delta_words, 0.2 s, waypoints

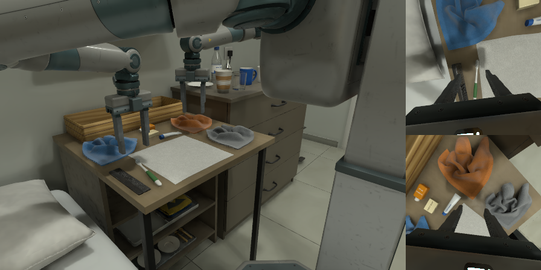R -40 286 1011, 1 100 0, 98 -1 -20, 65. L -217 323 731, 0 100 0, 70 0 72, 74. Base. Camera 1160, 0 37 93, 100 1 0

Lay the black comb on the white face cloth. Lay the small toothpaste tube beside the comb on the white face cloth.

R left 70 down 30 near 10 cw 19 close 15 L down 20 near 50 tipaway 0 close 12 B500500500
